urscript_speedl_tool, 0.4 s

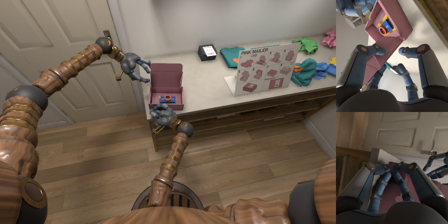R -80 823 515, -60 44 67, 32 -64 70, 16, tips 0 -18 179, 18 0 179, 0 17 179, -18 0 178. L -126 686 690, 69 72 -1, -72 69 -12, 58, tips 0 39 179, 39 0 179, 0 -39 179, -38 0 179. Base. Head 0 58. Camera 1679, 0 85 53, 100 0 0

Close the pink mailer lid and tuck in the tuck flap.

speedl(in_tool([0.000, 0.000, 0.000, 0.00, 0.00, 0.00]), a=5) # right
rq_move(234) # right
set_thumb([0.000, 0.000, 0.000]) # right
set_index([0.000, 0.000, 0.000]) # right
set_middle([0.000, 0.000, 0.000]) # right
set_ring([0.000, 0.000, 0.000]) # right
speedl(in_tool([0.093, 0.030, 0.022, 0.00, 0.00, 0.00]), a=5) # left
rq_move(180) # left
set_thumb([0.000, 0.000, 0.000]) # left
set_index([0.000, 0.000, 0.000]) # left
set_middle([0.000, 0.000, 0.000]) # left
set_ring([0.000, 0.000, 0.000]) # left
set_base([0.000, 0.000, 0.000])
set_head([0.00, 0.00])
